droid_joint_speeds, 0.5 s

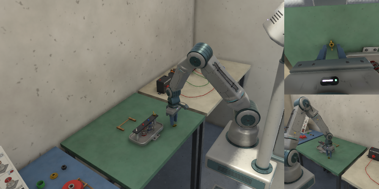R joints -25 34 -29 123 32 30 -29, 477 4 38, 0 0 -100, -3 100 0, 34. Torso joints 560. Base. Camera -165 1069 970, 55 -67 -50, -79 -60 -7

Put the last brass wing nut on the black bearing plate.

[0.07, 0.08, 0.08, 0.00, 0.07, -0.09, -0.04, 0.69, 0.000, 0.000, 0.000, 0.000]
